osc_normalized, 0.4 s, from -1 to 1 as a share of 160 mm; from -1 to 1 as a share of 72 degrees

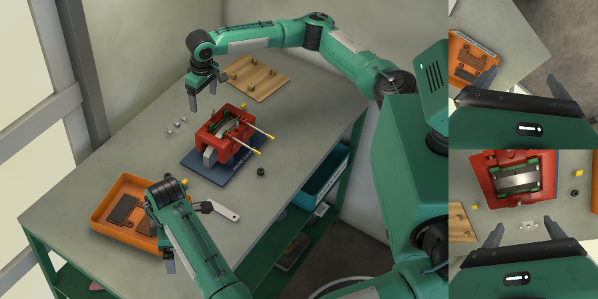R 575 -499 186, -1 1 -100, 60 80 0, 88. L 653 45 202, 0 0 -100, 0 100 0, 110. Base. Camera 545 810 1415, -2 -67 -74, -100 3 0

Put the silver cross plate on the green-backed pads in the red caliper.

[0.336, -0.238, -0.166, -0.005, 0.001, 0.000, 0.48, 0.000, 0.000, 0.000, 0.000, 0.000, 0.000, -1.00, 0.000, 0.000, 0.000]
